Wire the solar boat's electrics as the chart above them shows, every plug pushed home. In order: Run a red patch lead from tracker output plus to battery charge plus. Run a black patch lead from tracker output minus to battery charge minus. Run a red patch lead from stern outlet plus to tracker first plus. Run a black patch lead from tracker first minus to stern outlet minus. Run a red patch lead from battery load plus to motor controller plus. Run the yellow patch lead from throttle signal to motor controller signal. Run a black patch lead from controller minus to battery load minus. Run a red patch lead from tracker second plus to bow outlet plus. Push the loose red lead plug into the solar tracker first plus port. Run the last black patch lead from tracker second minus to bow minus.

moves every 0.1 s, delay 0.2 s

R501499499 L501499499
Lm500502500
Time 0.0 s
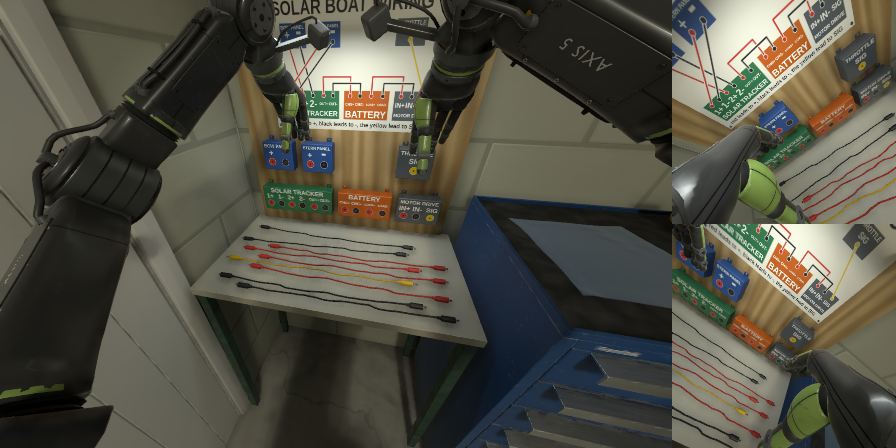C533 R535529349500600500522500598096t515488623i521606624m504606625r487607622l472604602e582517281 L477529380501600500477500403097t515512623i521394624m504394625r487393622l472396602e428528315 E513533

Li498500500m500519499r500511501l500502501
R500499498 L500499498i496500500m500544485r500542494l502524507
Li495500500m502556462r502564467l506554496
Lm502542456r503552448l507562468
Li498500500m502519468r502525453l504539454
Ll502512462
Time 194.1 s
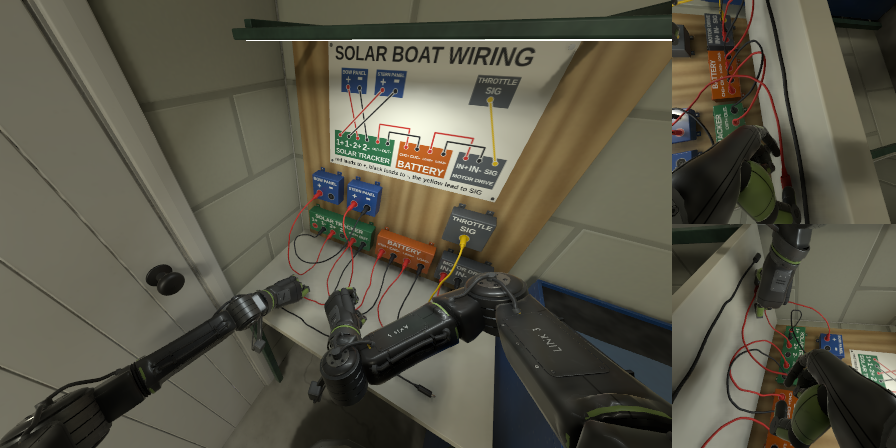C539 R511631328556560557437486576010t517529607i517565608m506544574r490540566l478539559e571590304 L461660361483563576402500478028t516482607i516423607m506456575r490459566l478461559e398612265 E498539

hold
hold
L501494499
L500488499
L499481499
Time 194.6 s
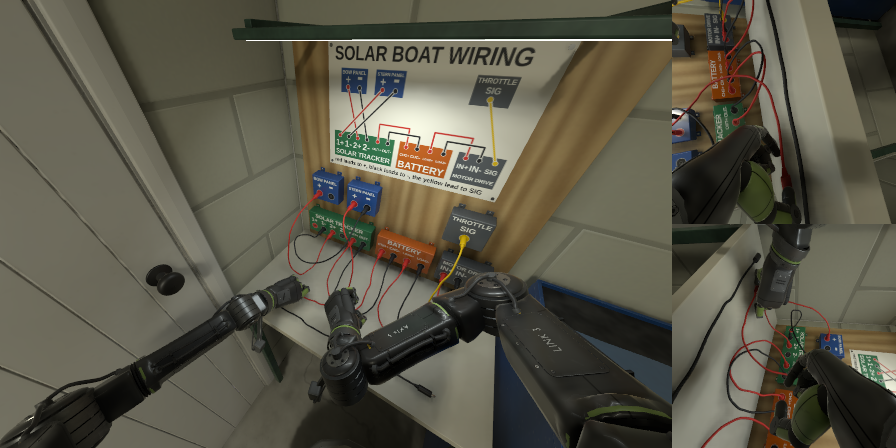C539 R511631328556560557437486576010t517529607i517565608m506544574r490540566l478539559e571590304 L461660361483563576402500478028t516482606i516423608m506456574r490459566l478461559e398612265 E498539

L498476497500498500500
L492478491500494500500
L486483484500489500500t501495500i501506500
L481489479500486500500t501493501i500502500
L477495476500484500500t500496500i500504499m500500499r500500499l501500499
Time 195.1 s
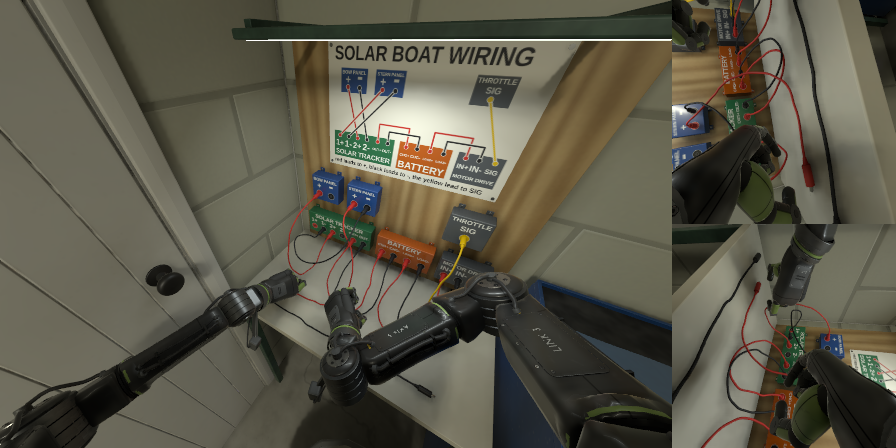C539 R511631328556560557437486576010t517529607i517565608m506544574r490540566l478539559e571590304 L458650359478563575404500472028t516482606i516424608m506456574r490459566l478461559e395610263 E498539

L475498476500482501500t501493500i501505500m500501500r500501500l501500500
L475498476500482501500t501494499m500501500
L476497476501482500500i500504501m500500501r500500501
L476497476501482501500t500500499i500504500
L476498476500483501500t500501500
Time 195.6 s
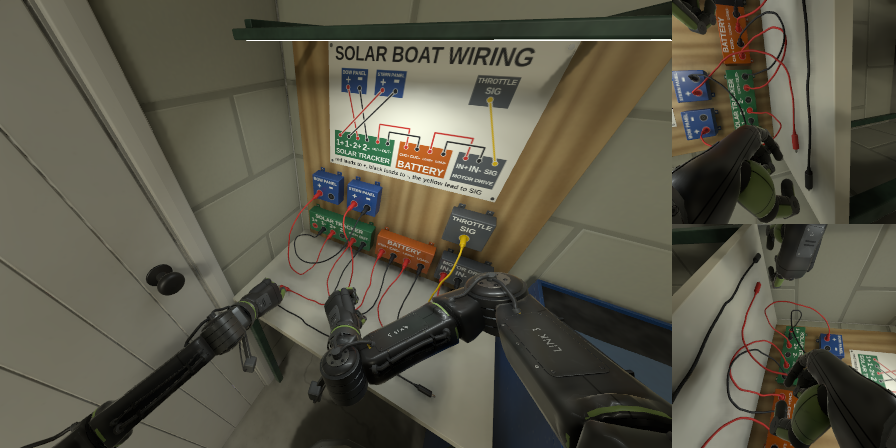C539 R511631329556560557437486576010t517529607i517565608m506544574r490540566l478539559e571590304 L443648346457563564417500444014t517473606i517431608m506457574r490460566l479461559e395616247 E498539

L476498476500483500500t500500501
L476498476500482501500t499500500i501503499m500500499
L477498477500483501500t500495499i501506498m500500497r500500497l500500498
L482498482500487501500t500499499i500501499m500500499r500500499l500501500
L488498488500491501500t501499500i500498501m500500501r500500501l500500501
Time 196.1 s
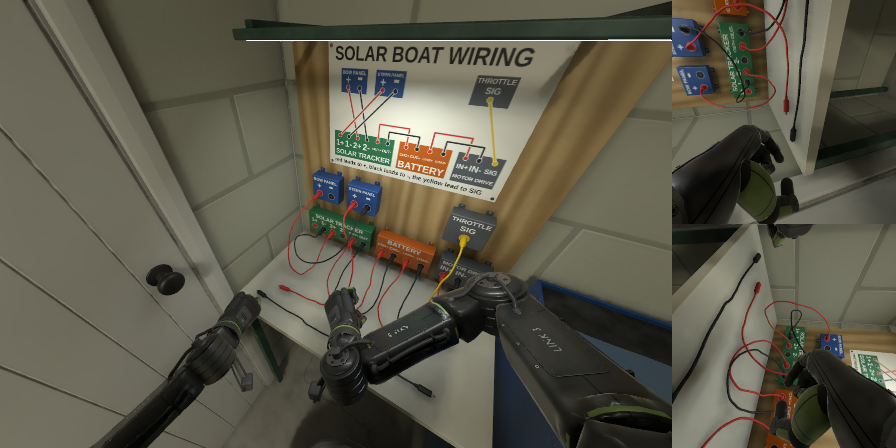C539 R511631329556560557437486576010t517529607i517565608m506544574r490540566l478539559e571590304 L429647332438563547440500420012t517472606i518435607m506457574r490460566l479461559e397620233 E498539

L494499493500495500500r500500502
Lt500501501r500500501
hold
L501499500500500501500
Li499500500
